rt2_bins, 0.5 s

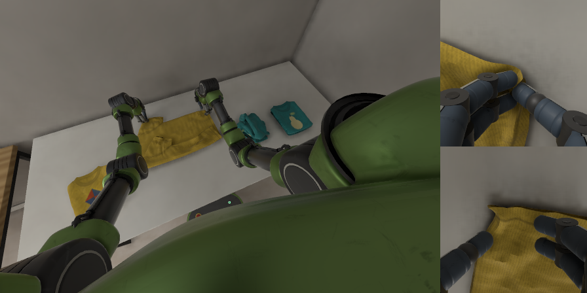R 676 -166 41, 0 0 -100, -95 -32 0, 38, tips 0 -28 146, 12 27 147, -12 27 147. L 764 189 19, 0 0 -100, 96 -28 0, 0, tips 0 7 146, 12 -5 147, -12 -3 148. Base. Camera 91 -24 764, 39 -17 -90, -39 -92 0

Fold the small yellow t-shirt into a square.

0 129 129 132 128 128 128 179 128 128 128 128 128 128 128 128 128 128 128 128 128 128 128 255 128 128 128 128 128 128 128 128 128 128 128 128
